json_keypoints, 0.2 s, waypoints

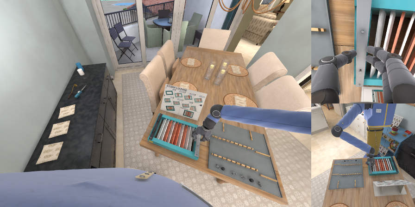R 598 -190 87, -4 1 -100, 1 100 1, 25, tips 0 -30 177, 15 18 178, -15 18 178. Base. Camera 131 21 975, 61 23 -76, 35 -94 -1
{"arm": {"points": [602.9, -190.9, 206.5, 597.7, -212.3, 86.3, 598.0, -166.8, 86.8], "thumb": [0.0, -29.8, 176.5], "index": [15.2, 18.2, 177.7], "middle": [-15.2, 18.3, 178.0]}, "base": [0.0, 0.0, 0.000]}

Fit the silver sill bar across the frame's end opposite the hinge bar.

{"arm": {"points": [604.0, -190.2, 205.9, 599.4, -204.0, 85.8, 599.7, -173.1, 86.2], "thumb": [0.0, -21.8, 174.7], "index": [15.2, 11.5, 175.2], "middle": [-15.2, 12.1, 176.1]}}
